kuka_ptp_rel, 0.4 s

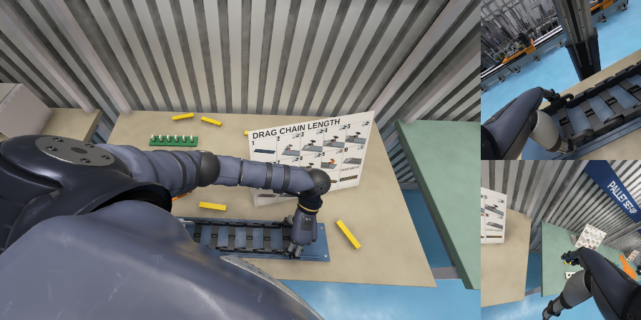R joints 88 98 -78 120 -100 65 -155, 441 -440 422, 0 0 -100, 100 0 0, 96, tips 15 -12 123, 21 106 124, 4 106 125, -13 107 122, -28 104 102. L joints 35 9 -71 77 75 -92 -85, 296 -19 58, -12 15 -98, 86 51 -3, 85, tips 15 2 124, 24 -98 125, 6 -98 126, -10 -42 56, -22 -41 51. Torso joints 923. Base. Camera 107 36 759, 43 28 -86, 55 -84 0

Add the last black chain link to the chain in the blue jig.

L: PTP_REL {A1 -0.63, A2 -1.08, A3 -1.04, A4 -3.30, A5 -1.73, A6 1.80, A7 -1.72}
L: GRIP(69.9)
